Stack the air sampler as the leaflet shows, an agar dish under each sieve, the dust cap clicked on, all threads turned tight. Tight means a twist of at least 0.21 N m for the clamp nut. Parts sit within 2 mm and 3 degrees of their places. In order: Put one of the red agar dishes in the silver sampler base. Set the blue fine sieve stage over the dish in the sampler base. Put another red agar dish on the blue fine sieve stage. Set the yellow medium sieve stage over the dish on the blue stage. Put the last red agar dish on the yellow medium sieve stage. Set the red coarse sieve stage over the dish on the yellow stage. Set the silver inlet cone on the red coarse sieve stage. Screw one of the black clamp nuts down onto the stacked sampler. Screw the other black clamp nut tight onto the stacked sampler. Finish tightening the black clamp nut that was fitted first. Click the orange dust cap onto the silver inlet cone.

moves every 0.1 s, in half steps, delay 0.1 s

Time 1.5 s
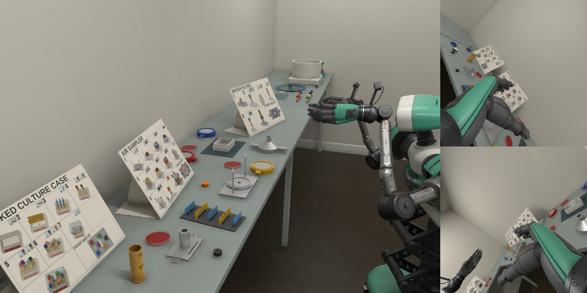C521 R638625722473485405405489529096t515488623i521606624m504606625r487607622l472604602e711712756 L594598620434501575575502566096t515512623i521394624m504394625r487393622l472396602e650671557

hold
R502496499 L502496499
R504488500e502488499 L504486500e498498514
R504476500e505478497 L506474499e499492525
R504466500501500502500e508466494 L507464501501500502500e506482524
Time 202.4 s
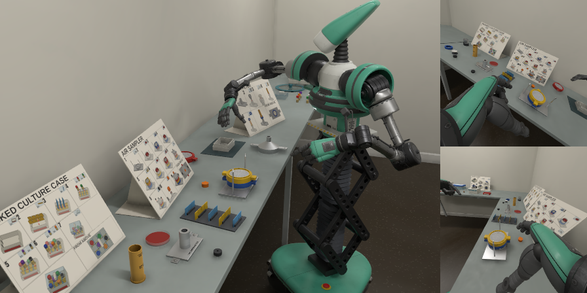C521 R521643706537580452440481422096t515475615i521619616m504619618r487620613l472616593e567601813 L579637599466557575591500541068t515509624i515397624m506456574r490460566l479461560e679649616

R497468558492528480500 L499480498
R497468558492526480500 L500480500
R498468557491526478500 L500480500
R499466559489528479500e550448514 L500480500
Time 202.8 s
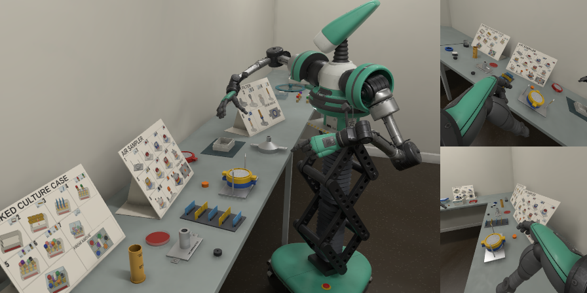C521 R520635719538569438421489439096t515475615i521619616m504619618r487620613l472616593e579581820 L579632599466557575591500541068t515509624i515397624m506456574r490460566l479461560e678648614

R497468560489528479500e559464519 L502480499
R498468557492528480500e555480514 L502480499
R501476545493522483500e547486512 L500484500
R501482531494514488500e531490507 L500490500
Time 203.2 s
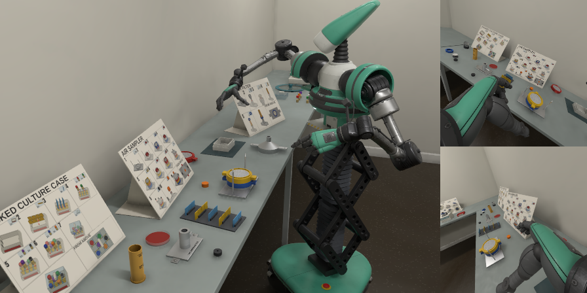C521 R520629729534560428411497455096t515475615i521619616m504619618r487620613l472616593e589576822 L579628599466557575591500541068t515509624i515397624m506456574r490460566l479461560e678647612

R499492516496506493500e513496502 L500496500
hold
hold
hold
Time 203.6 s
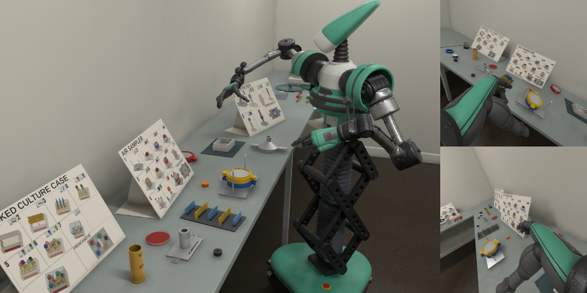C521 R520628732533557425409500459096t515475615i521619616m504619618r487620613l472616593e593575823 L579628599466557575591500541068t515509624i515397624m506456574r490460566l479461560e677647611

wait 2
R501498497
R503500492500498500500
R505500484502494499500
R509500475503488501500
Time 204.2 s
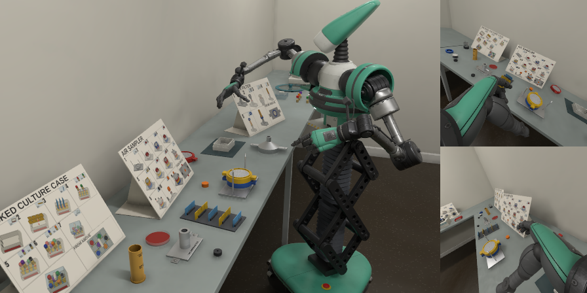C521 R520628732534557425409500459096t515475615i521619616m504619618r487620613l472616593e593575823 L579628599466557575591500541068t515509624i515397624m506456574r490460566l479461560e677647611

R514500466503484501500e473500492
R516500458503482501500
R520500451502480499500
R524498447502478499500e460514487
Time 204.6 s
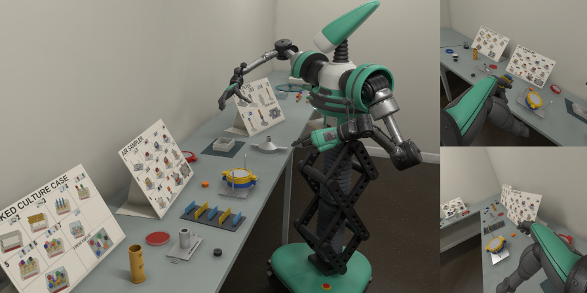C521 R524628724543559431415501448096t515475615i521619616m504619618r487620613l472616593e585577821 L579628599466557575591500541068t515509624i515397624m506456574r490460566l479461560e677647611

R528500442502478499500e460518487
R531498443500476500500e460530487
R532496445497476499500e461536486
R529494448496480500500e466538486
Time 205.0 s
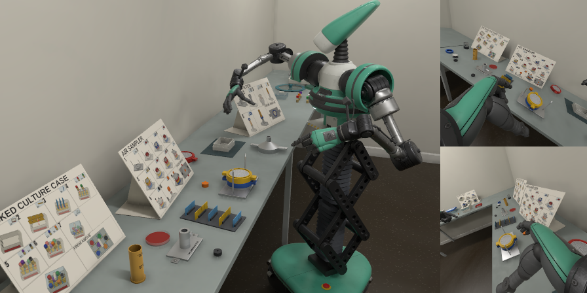C521 R529627714553559439424501435096t515475615i521619616m504619618r487620613l472616593e579581819 L579628599466557575591500541068t515509624i515397624m506456574r490460566l479461560e677647611

R526492455494484501500e472550490
R521486462491486500500
R515486472491490500500e486556491 Le501500502
R508490485493496499500e497558495
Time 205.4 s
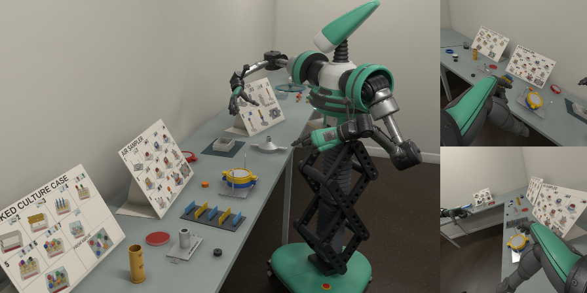C521 R535625704560557444433498426096t515475615i521619616m504619618r487620613l472616593e572591817 L579627599466557575591500541068t515509624i515397624m506456574r490460566l479461560e677647611

R498492496493502499500e508560498
R490490507494506501500e519562501
R483492520496512500500e526556502
R476496533497516499500e534550505
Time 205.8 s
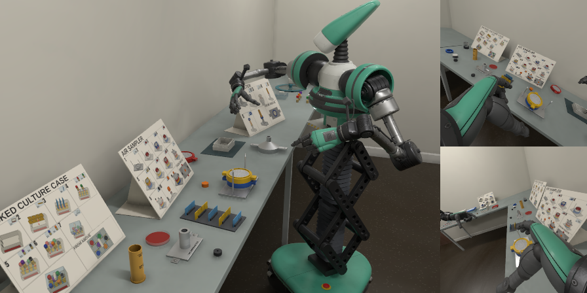C521 R534623703560554441432494427096t515475615i521619616m504619618r487620613l472616593e574604816 L579628599466557575591500541068t515509624i515397624m506456574r490460566l479461560e677647611

R472502542499518498500e537544506
R470504550500520500500e543538509
R471508556502522499500e546530510
R472510560505522497500e546522510
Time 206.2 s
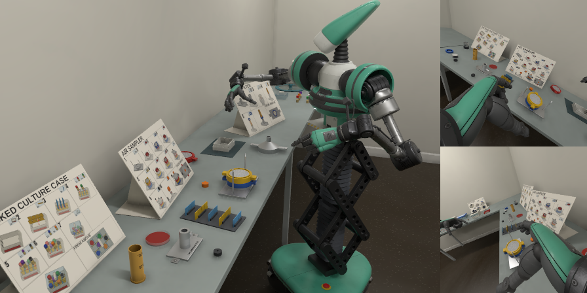C521 R527624713549553431421494439096t515475615i521619616m504619618r487620613l472616593e585615818 L579628599466557575591500541068t515509624i515397624m506456574r490460566l479461560e677647611

R475510560505522497500e542516507 L500498500
R480510556506520499500e539512506
R483510550506518499500e535508507
R486508543506514499500e528504506
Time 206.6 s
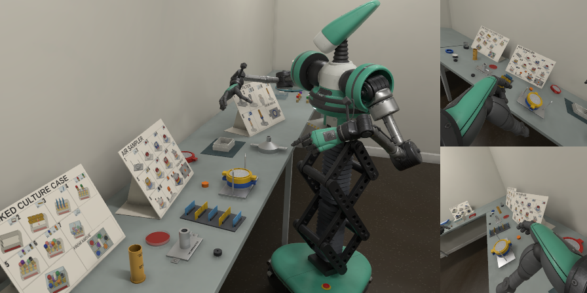C521 R522626724539555426413497451096t515475615i521619616m504619618r487620613l472616593e592618819 L579627599466557575591500541068t515509624i515397624m506456574r490460566l479461560e677647611

R491508534505510497500e520502503
R495504521504506498500e513500502
R498500510
R499500503
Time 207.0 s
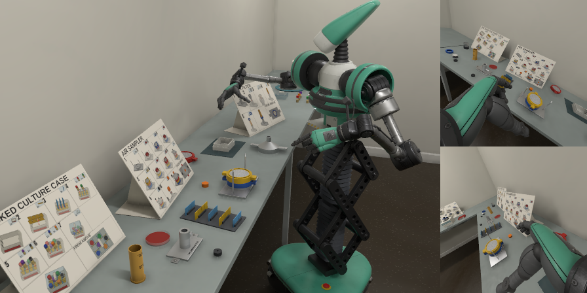C521 R520628732534557425409500459096t515475615i521619616m504619618r487620613l472616593e597619820 L579627599466557575591500541068t515509624i515397624m506456574r490460566l479461560e677647611

hold
hold
hold
hold
B501501499
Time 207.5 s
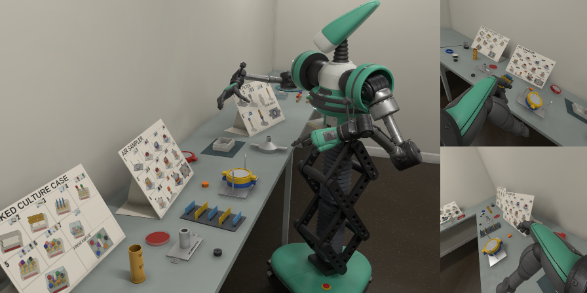C521 R520628732534557425409500459096t515475615i521619616m504619618r487620613l472616593e596618820 L579628599466557575591500541068t515509624i515397624m506456574r490460566l479461560e677647611

B503506493
B506515484
B510524474
B514532465
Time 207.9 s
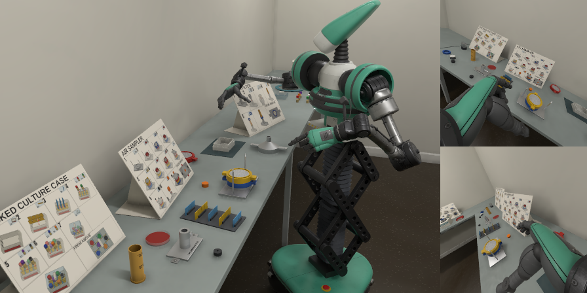C521 R521628733531557424408500462096t515475615i521619616m504619618r487620613l472616593e599618818 L576627598468558575592500538068t515509624i515397624m506456574r490460566l479461560e675647607

B518539456
B522546449
B525551442
B527556437
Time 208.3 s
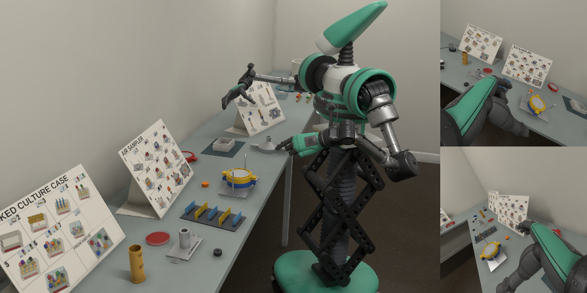C521 R525627728521557421403500475096t515475615i521619616m504619618r487620613l472616593e613618804 L561627587479557579597500525068t515509624i515397624m506456574r490460566l479461560e662647585

B528559433
B530561430
B531563428
B531563429
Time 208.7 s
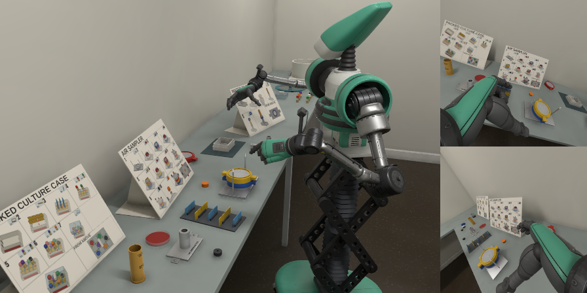C521 R530627721504557418400500495096t515475615i521619616m504619618r487620613l472616593e631618779 L537627575495557582600500505068t515509624i515397624m506456574r490460566l479461560e636647555

B530562430
B529559433
B527556437
B525551442
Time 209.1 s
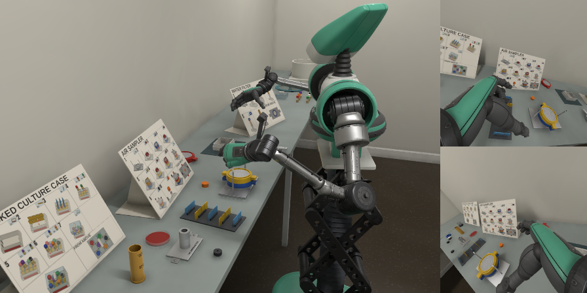C521 R533627713487557419401500515096t515475615i521619616m504619618r487620613l472616593e644618748 L510628569512557581599500485068t515509624i515397624m506456574r490460566l479461560e603647528

B522545448
B518539456
B514532465
B510524473
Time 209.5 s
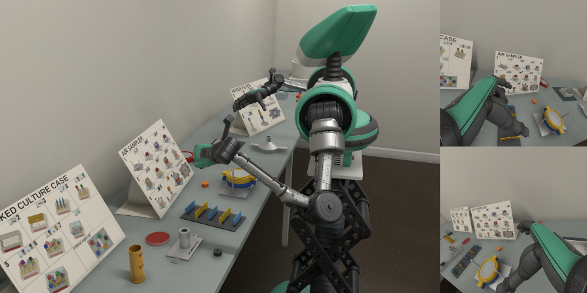C521 R534628707476557422405500530096t515475615i521619616m504619618r487620613l472616593e650618724 L490628568524557579596500470068t515509624i515397624m506456574r490460566l479461560e574647514

B506515483
B503507492
hold
hold
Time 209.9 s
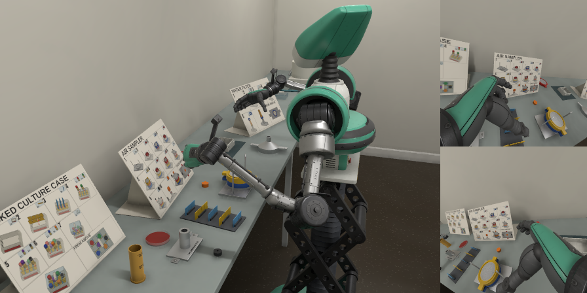C521 R534627705472557423406500534096t515475615i521619616m504619618r487620613l472616593e651618716 L484628568528557577594500466068t515509624i515397624m506456574r490460566l479461560e564647509

hold
hold
hold
hold
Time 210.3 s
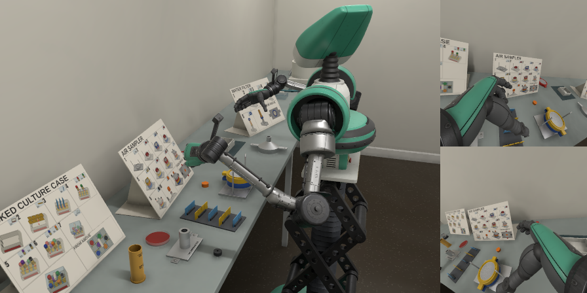C521 R535628706472557423406500534096t515475615i521619616m504619618r487620613l472616593e651618716 L485627569528557577594500466068t515509624i515397624m506456574r490460566l479461560e564647509

hold
R501510503e492532491 L501508503e499510502
R501526503e484568484 L499524502e499526502
R500540500e481590481 L500542500e499540502
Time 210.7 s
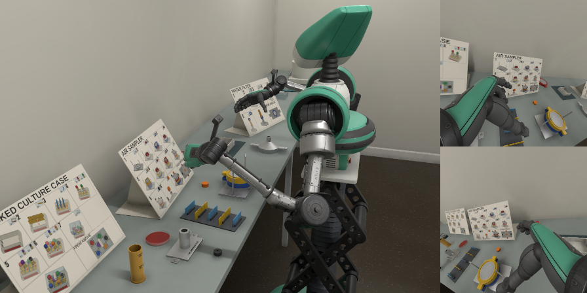C521 R535629706472557423406500534096t515475615i521619616m504619618r487620613l472616593e650621715 L485629569528557577594500466068t515509624i515397624m506456574r490460566l479461560e564647510

R498550499e479592480 L498552499e501548503
R498552499e481586481 L498552499e501548504
R500548500e484576484 L500546500e499546504
R502542501e485566489 L502540501e497544503
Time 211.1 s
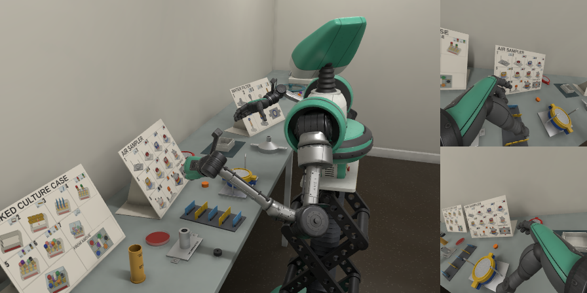C521 R534641706472557423406500534096t515475615i521619616m504619618r487620613l472616593e646643710 L484641569528557577594500466068t515509624i515397624m506456574r490460566l479461560e565659511

R502540501501500498500e487564489 L500540500e497544503
R500540500e486562491 L500540500e497542503
R500538500e486560491 L500538500e497542501
R501536498e487562489 L500538500e496542501
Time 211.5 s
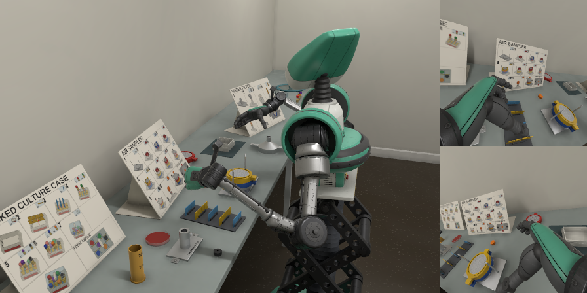C521 R534649706473558423406501534096t515475615i521619616m504619618r487620613l472616593e643654708 L485649569528557577594500466068t515509624i515397624m506456574r490460566l479461560e564667511

R503534499e484562491 L500532500e493544502
R502524501499500502500e481556494 L503522499e489540501
R500506500e485536495
Re491514497
